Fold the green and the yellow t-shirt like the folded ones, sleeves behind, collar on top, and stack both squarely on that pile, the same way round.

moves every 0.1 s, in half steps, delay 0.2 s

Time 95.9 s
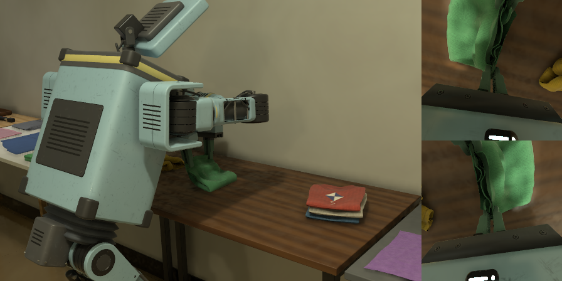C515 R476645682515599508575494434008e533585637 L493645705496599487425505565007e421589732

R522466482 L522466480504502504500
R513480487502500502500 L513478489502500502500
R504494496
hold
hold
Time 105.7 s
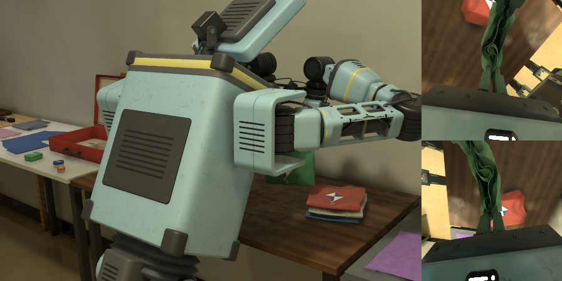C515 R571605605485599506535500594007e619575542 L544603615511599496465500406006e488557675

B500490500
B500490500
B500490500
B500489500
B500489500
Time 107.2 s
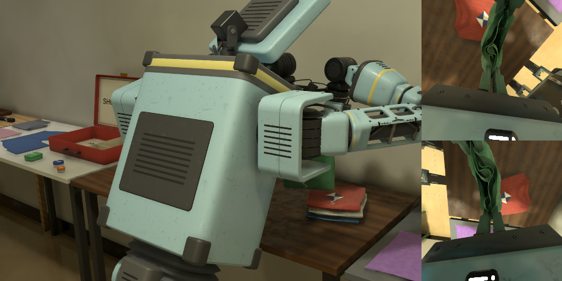C515 R583605594485599506535500594007e632575531 L557603604511599496465500406006e500557664

B500493500
B500494500
B500495500
B500496500
hold
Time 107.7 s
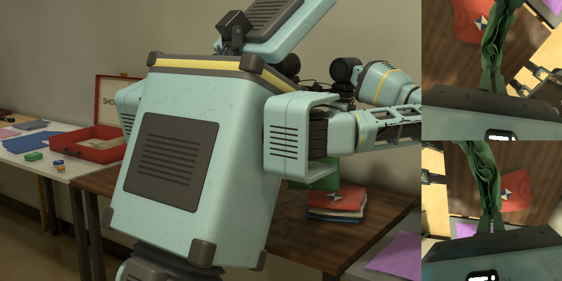C515 R586605591485599506535500594007e635575528 L559603601511599496465500406006e503557661

B500498500
hold
hold
hold
hold
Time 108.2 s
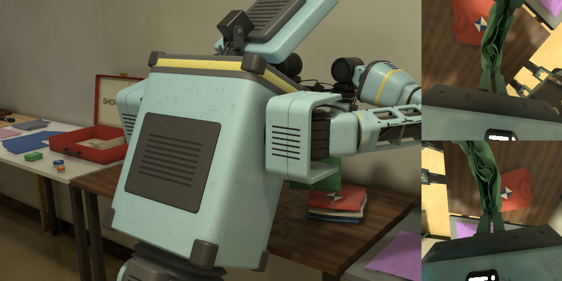C515 R587605591485599506535500594007e636575527 L560603601511599496465500406006e504557660

hold
hold
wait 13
R512506481 L514506481
R526512461 L526514461
R534516455 L532518455
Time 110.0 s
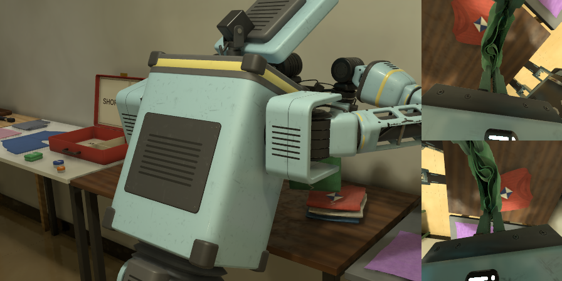C515 R587605591485599506535500594007e636575527 L560603601511599496465500406006e504557660

R530516461 L528516461
R523518472 L523516472
R520518478 L520518478
R515518485 L515518485
R511518491498500500500 L511518491
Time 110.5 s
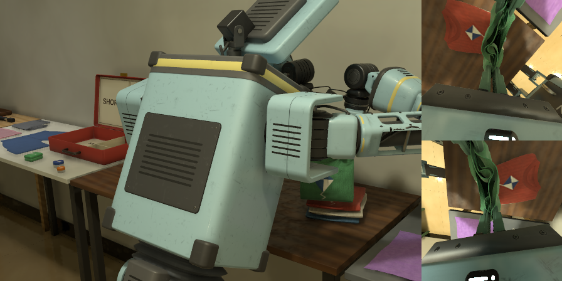C515 R594609581485599506535500594007e637578514 L567607591511599496465500406006e514558653

R506518499494500501500 L506518499496500500500
R505520508492498503500 L503520508492500503500
R506520516492498503500 L506520518490500503500
R506522522492500503500 L508522521490500503500
R508522523492500503500 L510522525492500503500
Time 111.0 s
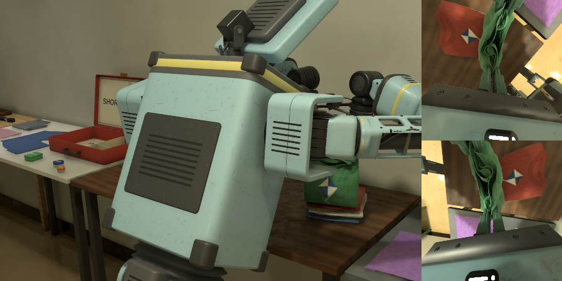C515 R597614579484599503535503594007e637581511 L570612589510599493465498407006e516562652

R508522525490498503500 L511522527492500503500
R509522527488498503500 L511522527490500503500
R511524529488498503500 L511524529486500505500
R511524531488500503500 L513524533486500505500
R513526535488500505500e492504541 L514524537486500503500
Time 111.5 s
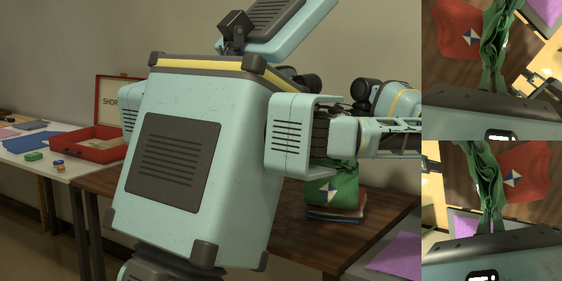C515 R599620586481598494534513593007e636584520 L573618596507599485464489407006e512569656

R514526539488498505500e490502545 L514526539488502503500
R514524537488498503500e489498547 L514524539488502505500
R508516523e493494529 L510516525492500503500
R503504508498500500500
hold
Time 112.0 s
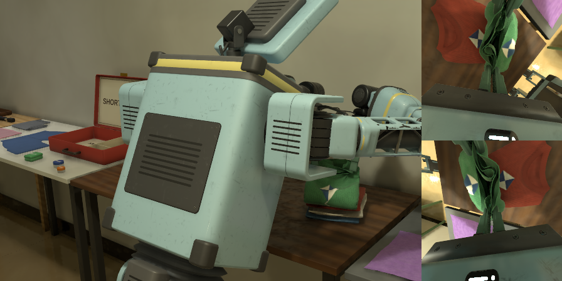C515 R602627595477596482532525591007e634585532 L576625606502596473464475410006e509577660

R500500498
hold
hold
hold
R508510515494500503500 L508510515494500503500
